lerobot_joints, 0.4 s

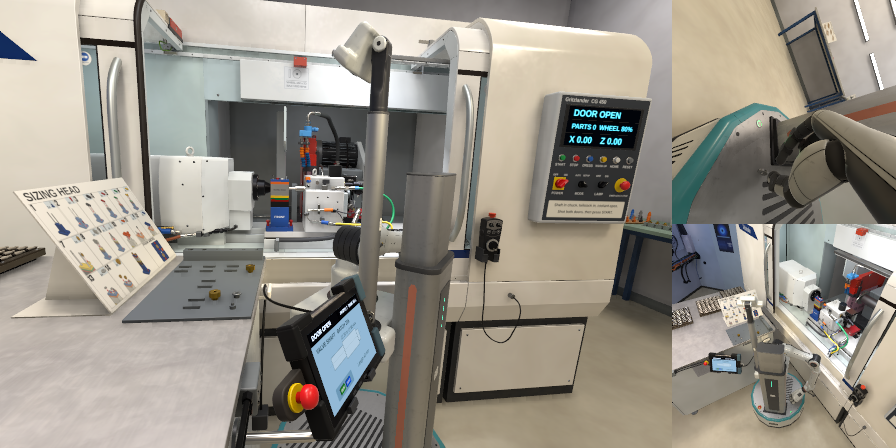R joints 100 92 93 -57 57 132, -88 -175 319, 15 48 -87, -84 52 14, 5, tips 30 45 174, 29 79 170, 9 62 97, -14 59 86, -30 57 78. Torso joints 413. Base. Camera -393 911 1273, 49 -85 -20, -86 -51 4
{"j1.pos": 100.1, "j2.pos": 92.3, "j3.pos": 92.5, "j4.pos": -57.2, "j5.pos": 57.1, "j6.pos": 131.9, "grip.pos": 3, "thumb_x.pos": 29.6, "thumb_y.pos": 44.9, "thumb_z.pos": 174.5, "index_x.pos": 29.3, "index_y.pos": 79.3, "index_z.pos": 170.3, "middle_x.pos": 9.5, "middle_y.pos": 62.5, "middle_z.pos": 96.9, "ring_x.pos": -14.1, "ring_y.pos": 58.7, "ring_z.pos": 86.3, "little_x.pos": -30.5, "little_y.pos": 57.4, "little_z.pos": 78.0, "t1.pos": 413.1, "forward.pos": 0.0, "left.pos": 0.0, "turn_left.pos": 0.0}

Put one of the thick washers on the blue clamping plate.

{"j1.pos": 100.1, "j2.pos": 92.3, "j3.pos": 92.5, "j4.pos": -57.2, "j5.pos": 57.1, "j6.pos": 131.9, "grip.pos": 8, "thumb_x.pos": 24.9, "thumb_y.pos": 40.7, "thumb_z.pos": 177.1, "index_x.pos": 29.3, "index_y.pos": 84.3, "index_z.pos": 174.2, "middle_x.pos": 9.5, "middle_y.pos": 62.4, "middle_z.pos": 96.9, "ring_x.pos": -14.3, "ring_y.pos": 58.2, "ring_z.pos": 86.9, "little_x.pos": -30.0, "little_y.pos": 57.4, "little_z.pos": 77.9, "t1.pos": 413.1, "forward.pos": 0.0, "left.pos": 0.0, "turn_left.pos": 0.0}
